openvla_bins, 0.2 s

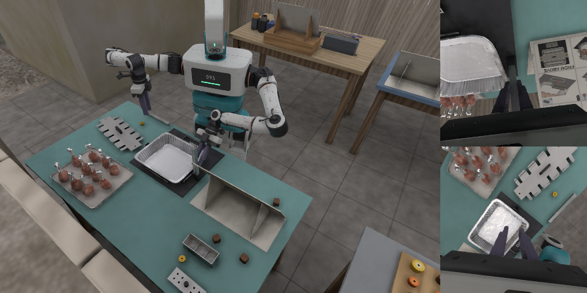R -364 -181 1315, 1 71 70, 11 -70 71, 30. L -116 86 1307, -42 90 9, 80 42 -42, 20. Base. Camera 1091, -1 -71 -70

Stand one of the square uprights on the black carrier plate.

128 128 128 128 128 128 60 128 128 128 128 128 128 80 128 128 128
